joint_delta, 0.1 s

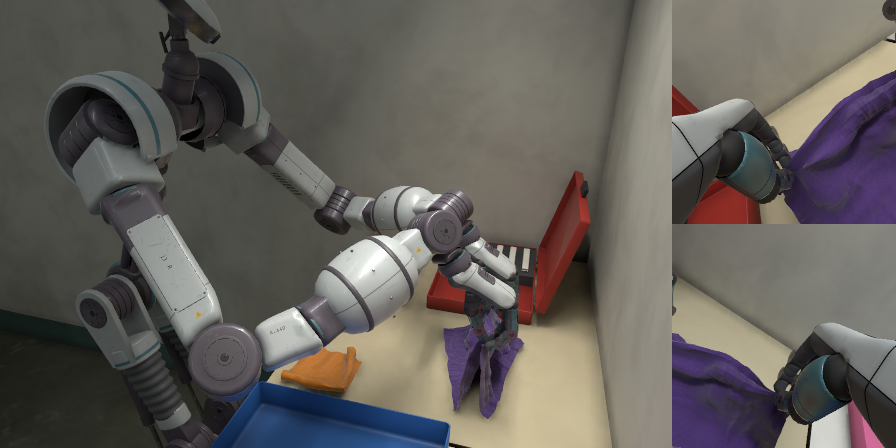R joints 62 23 -47 101 21 -88 47, 764 -38 152, 0 0 -100, 100 1 0, 0, tips 22 54 151, 31 70 154, 6 67 153. L joints 49 31 -33 102 22 -80 35, 757 185 97, 0 0 -100, -100 -1 0, 0, tips 22 -51 151, 29 -69 153, 6 -69 152. Torso joints 512. Base. Camera 805 -1062 802, -31 87 -38, 94 33 0

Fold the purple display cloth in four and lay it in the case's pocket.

R502501501504503497498500t501511496i499489496m499498499 L512502506507512481496500t501489496i500508497m500501499 B500500500
